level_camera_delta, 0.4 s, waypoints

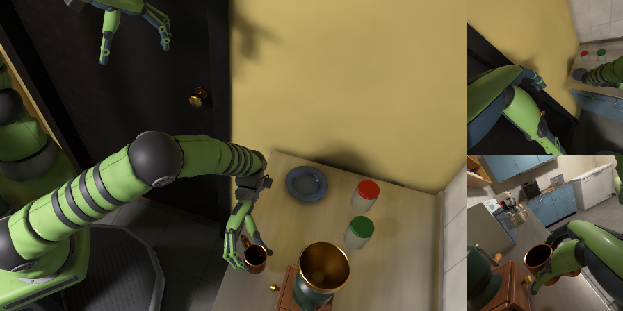R 62 943 380, 41 58 -70, -82 -9 -56, 63, tips 15 1 146, 23 79 144, 6 79 144. L -216 515 677, 0 100 0, -90 0 -43, 118, tips 15 27 141, 23 -110 144, 6 -110 144. Camera 1049, 0 80 60, 100 0 0

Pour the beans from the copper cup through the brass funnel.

R488417463499467518485t502522502i499481496m500488496 L500500500500500500500
